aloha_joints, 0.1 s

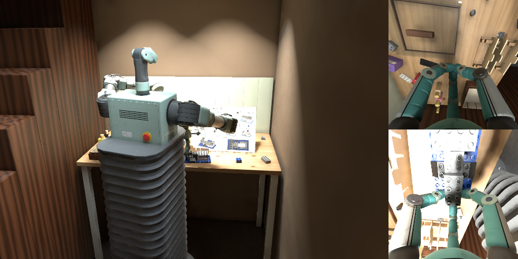R joints 66 21 -83 115 -153 120 57, 387 -41 59, 0 0 -100, -99 11 0, 31, tips 0 -25 146, 22 13 147, -18 10 146. L joints 100 37 -106 95 -112 94 -101, 530 204 169, 1 0 -100, -63 -77 0, 0, tips 0 8 146, 7 -3 147, -6 -4 147. Torso joints 409. Base. Camera -1145 -713 810, 87 34 -34, 36 -93 -1
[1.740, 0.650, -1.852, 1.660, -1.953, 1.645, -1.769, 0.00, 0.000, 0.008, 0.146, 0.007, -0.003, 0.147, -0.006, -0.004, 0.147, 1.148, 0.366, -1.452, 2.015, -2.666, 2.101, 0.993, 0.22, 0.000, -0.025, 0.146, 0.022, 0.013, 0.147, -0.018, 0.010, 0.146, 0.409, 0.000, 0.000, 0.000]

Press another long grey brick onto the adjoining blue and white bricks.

[1.740, 0.650, -1.852, 1.660, -1.954, 1.644, -1.769, 0.00, 0.000, 0.004, 0.145, 0.001, 0.001, 0.144, -0.001, -0.001, 0.144, 1.151, 0.372, -1.478, 2.009, -2.650, 2.060, 1.015, 0.12, 0.000, -0.020, 0.144, 0.017, 0.007, 0.144, -0.016, 0.009, 0.145, 0.409, 0.000, 0.000, 0.000]
